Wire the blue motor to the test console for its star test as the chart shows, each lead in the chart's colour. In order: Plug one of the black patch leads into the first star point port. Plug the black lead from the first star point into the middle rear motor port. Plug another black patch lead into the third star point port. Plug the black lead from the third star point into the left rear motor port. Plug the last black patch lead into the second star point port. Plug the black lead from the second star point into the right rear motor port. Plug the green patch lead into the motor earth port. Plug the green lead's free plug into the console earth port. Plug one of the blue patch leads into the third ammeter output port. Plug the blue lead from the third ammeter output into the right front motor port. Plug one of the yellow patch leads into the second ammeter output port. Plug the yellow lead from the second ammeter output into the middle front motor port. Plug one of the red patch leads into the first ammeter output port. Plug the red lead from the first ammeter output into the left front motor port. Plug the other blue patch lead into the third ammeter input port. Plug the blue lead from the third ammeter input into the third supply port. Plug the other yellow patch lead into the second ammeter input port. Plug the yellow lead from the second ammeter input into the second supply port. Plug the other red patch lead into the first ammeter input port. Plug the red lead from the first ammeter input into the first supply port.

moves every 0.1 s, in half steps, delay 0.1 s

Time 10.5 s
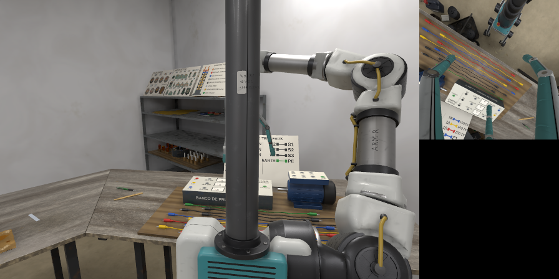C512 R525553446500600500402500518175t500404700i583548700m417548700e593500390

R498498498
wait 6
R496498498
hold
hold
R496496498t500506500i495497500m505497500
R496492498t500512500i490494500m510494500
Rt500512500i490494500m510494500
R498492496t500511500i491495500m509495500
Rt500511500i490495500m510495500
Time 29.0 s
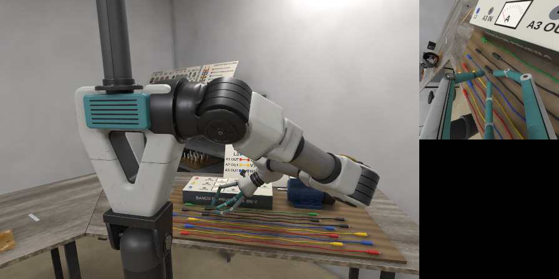C512 R504627493424563517562578487024t500482700i516509700m484510700e585561395

hold
hold
R498498498
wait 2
R486506502t500502499i498499499m502498499
R476514505500498500500t500507498i491495497m509494497
R472520507t500502500i498499500m502498500
R476524507t500504499i495497499m505497499
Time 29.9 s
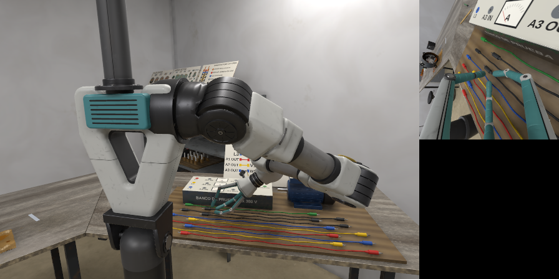C512 R501629493424563516562578487012t500487699i510506698m490506698e584563396

R484524502500498500500t500511496i487493495m513493495
R490524500t500499501i501501501m499501501
R496522498
R496520498
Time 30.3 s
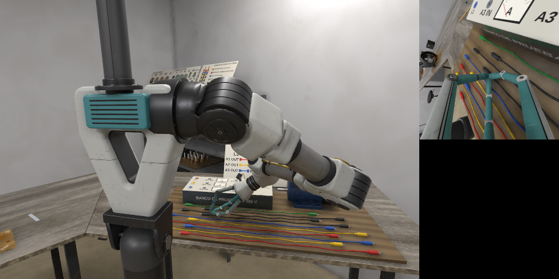C512 R500632494424563516562578488007t500489698i508504698m492504698e582565397

R498514498
Ri501501500m499501500
Ri502502501
Rt500503500i498501501m502501501
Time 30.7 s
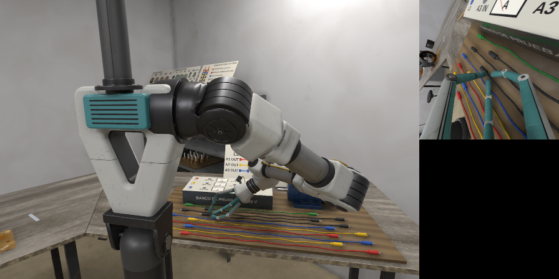C512 R500634494424563516561578488013t500486700i511504699m489504699e581566397

Rt500506500i497500501m504500501
Ri496500501
Rt500506499i495500500m505500500
Rt500506500i495500500m505500500
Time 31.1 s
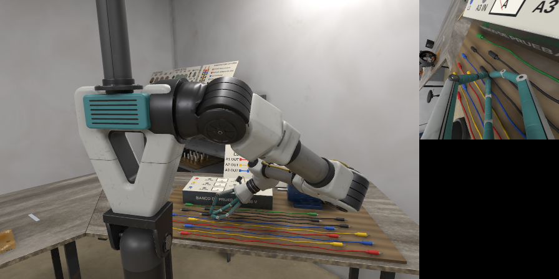C512 R500634494424563516561578488004t500491700i508502699m492502699e581566397

Ri495499500m505499500
Rt500506500i495499500m505499500
Rt500508499i494498500m506498500
Ri493498499m507498499
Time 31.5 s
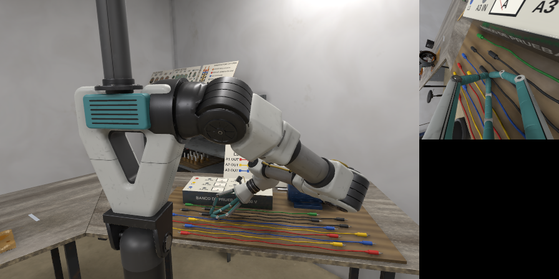C512 R500634494424563516561578488002t500493701i507502701m493502701e581566397

Rt500508498i492497499m508497499
Rt500511496i489496496m511496496
Rt500519492i480490490m521490490
Rt500526488i470485484m530485484
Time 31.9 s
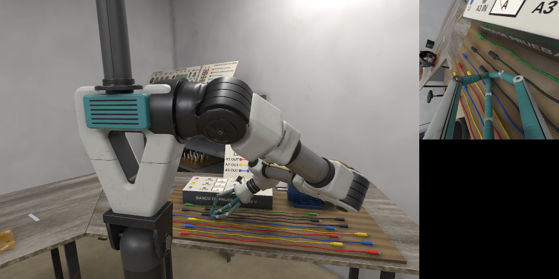C512 R500634494424563516561578488000t500494701i506502701m494502701e581566397

Rt500524489i473486486m528486486
R498500498t500518493i481489491m520490491
R498494498t500512496i488493495m513494495
R498486498
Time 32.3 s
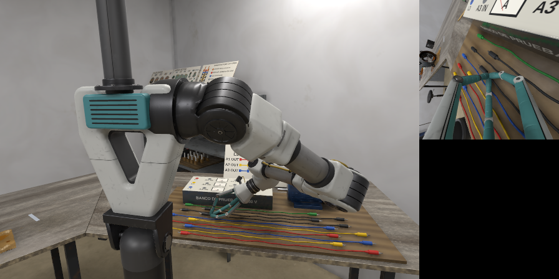C512 R500634494424562516561578488000t500496701i505502701m495502701e581566397

R498470498
R498450500t500512495i487492494m514493494
R498424500t500513495i485491493m515491493e524466499
R496412498t500514494i484490492m517491492
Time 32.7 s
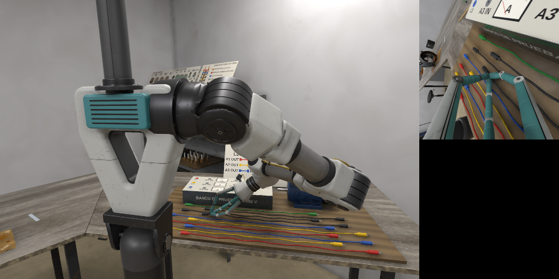C512 R500628494424563516562578488000t500496701i505503701m495503701e583563397

R496426498t500515494i482489492m518490492
Rt500516494i481488491m519489491
R498480498t500517493i480488490m521488490
Rt500518492i478487489m522487489
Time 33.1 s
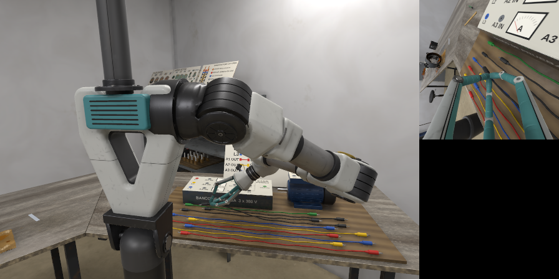C512 R500619494424563516562578488000t500497700i505503701m495503701e586559397

Rt500519492i477486488m523487488
Rt500520491i476485487m525486487
R498494500t500521491i474484487m526485487
R504474506504494496500t500522491i473484486m527484486
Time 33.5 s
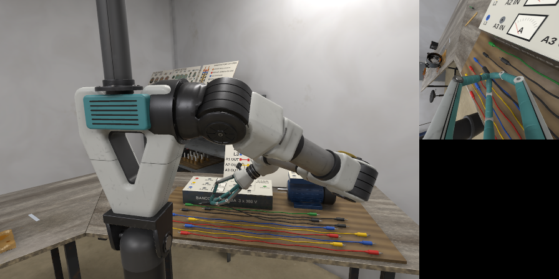C512 R500619494424563516562578488000t500497700i505503701m495503701e586559397

R510448516510486492500t500523490i472483485m529484485
R521430530518476486500t500524489i471482484m530483484
R531426539524470481500t500525489i469481483m531482483
R539430547526466477500t500526488i468481482m532481482
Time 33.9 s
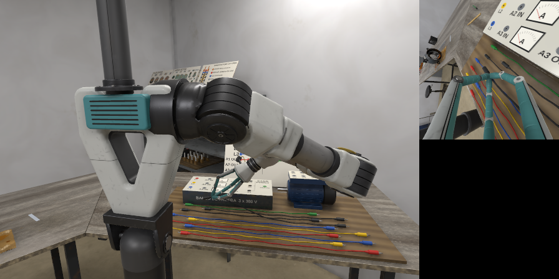C512 R503611498426566513567575500000t500497700i505503701m495503701e586556401

R545436549527464475500t500527487i467480481m533481481
R545442549527462475500t500528487i466479480m535480480
R545446547527462475500t500529486i465479479m536479479
R545450547527462475500t500530485i463478478m537478478
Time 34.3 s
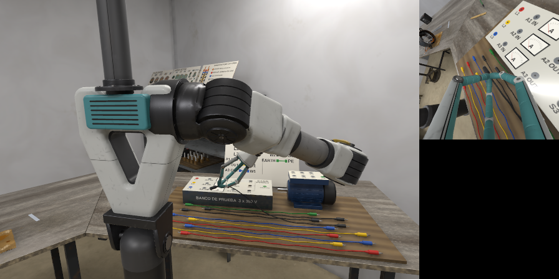C512 R511602505433573509573564524000t500497700i504504701m495503701e585551410

R543454545527462475500t500531485i462477477m538478477
R543456543529464475500t500532484i461477476m539477476
R541458539530464477500i460476475m540477475
R541460537530464477500
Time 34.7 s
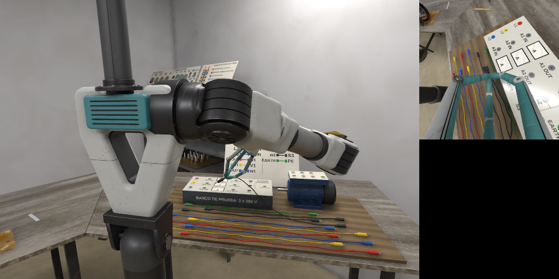C512 R519595513442581509573547550000t500497700i504504701m495503701e584547417

R541460535527462475500t500533484
R539464533527462475500
R539464531527462475500
R539466529529464475500
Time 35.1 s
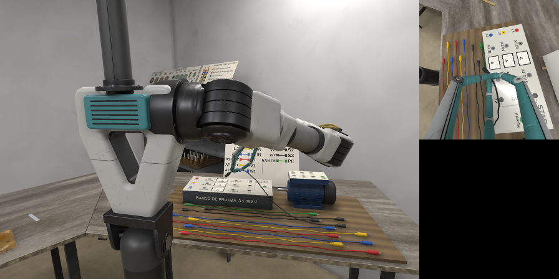C512 R526591518449586510566531568000t500498700i503504701m496504701e582543422

R539466527529464475500
R539468525529464475500
R537470525528462477500
R537470525528462477500
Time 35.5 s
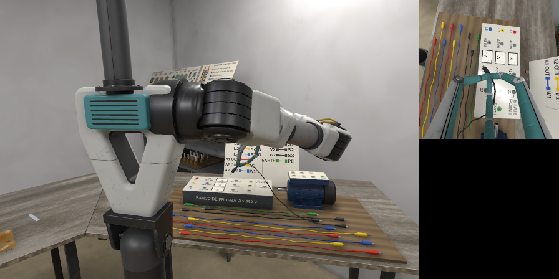C512 R534586523459590515552509585000t500498700i503504701m496504701e582539424

R537474523528462477500
R538474521529462475500e508478500
R538476519529464475500
R538478519529464475500
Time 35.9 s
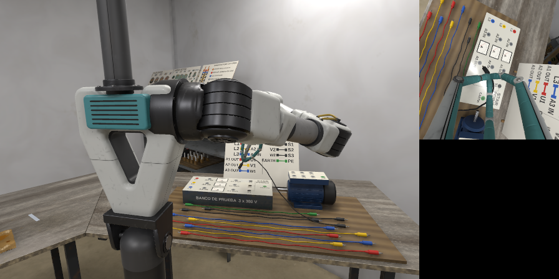C512 R541583528467592522533490594000t500498700i503504701m496504701e583536424

R538480521527464475500
R538484521527462475500
R537488523527462475500
R535494525530462477500
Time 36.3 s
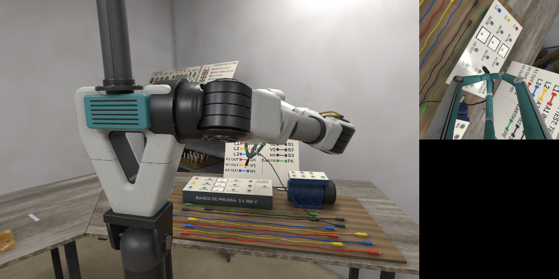C512 R547581531473592528514475596000t500498700i503504701m496504701e584535423

R533498529530464477500
R527508535530464477500
R519520538527464475500
R507534538527462475500
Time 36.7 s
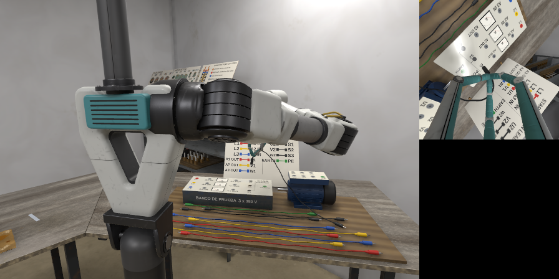C512 R552582537477590538491460591000t500498700i503504701m496504701e585536421

R497548536527464475500
R487562532526466479500
R483570528524472481500
R482570522
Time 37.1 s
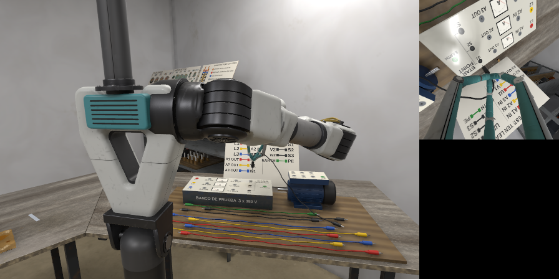C512 R552590543480587546469450581000t500498700i503504701m496504701e584541421

R484562518510490494500
R488542510
hold
hold
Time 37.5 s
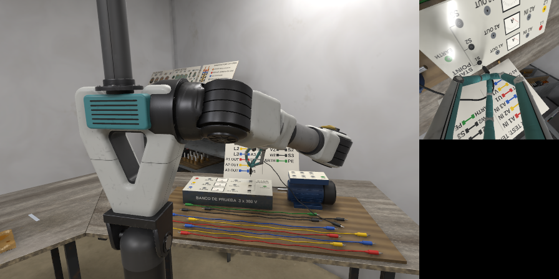C512 R550599546480585548465448577000t500498700i503504701m496504701e582545421

hold
hold
hold
hold
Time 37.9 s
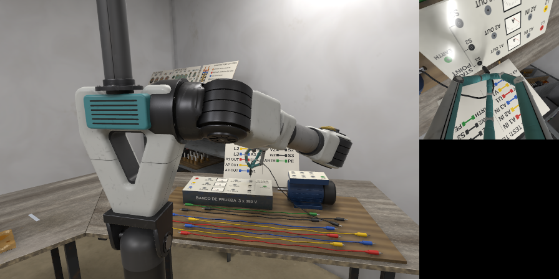C512 R550599546480585549465448577000t500498700i503504701m496504701e582545421

hold
hold
hold
R496494500
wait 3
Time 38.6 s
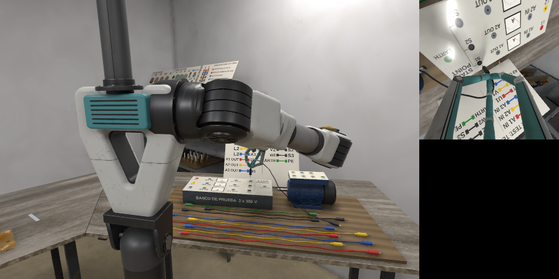C512 R550599546480585549465448577000t500498700i503504701m496504701e582545421

hold
R498506494
R500512490
R500516492
R502514496
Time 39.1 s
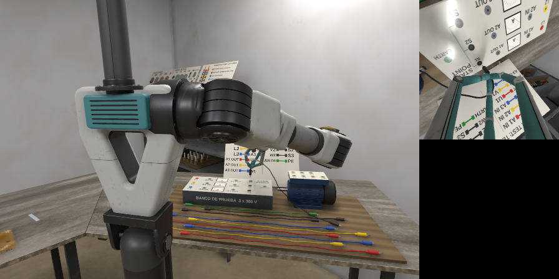C512 R550600546480585549465448577000t500498700i503504701m496504701e582546420

R500514502e500498502
R498514504e498498506
R498512506
R496512506
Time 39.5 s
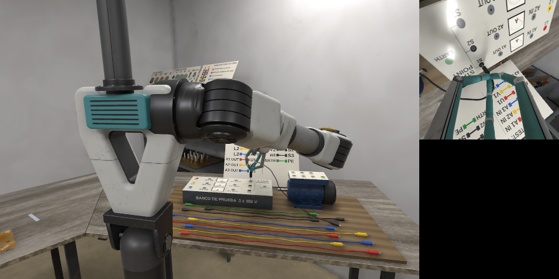C512 R550603546480585548465448578000t500498700i503504701m496504701e582546421

R494512504
R492512500
R492508498
hold
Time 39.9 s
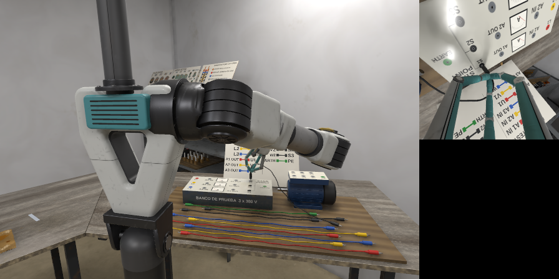C512 R550605547480585549465447577000t500498700i503504701m496504701e581546421

hold
R496502498
hold
hold
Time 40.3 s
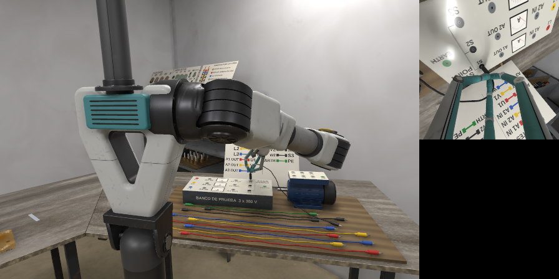C512 R550605547480585549465447577000t500499700i503505701m496504701e581547421

hold
R500508494t500539478i453470466m548471466
R502516490t500540477i451469464m550470464
R502524488i451469463m550470463
R500528490t500540477m550469463
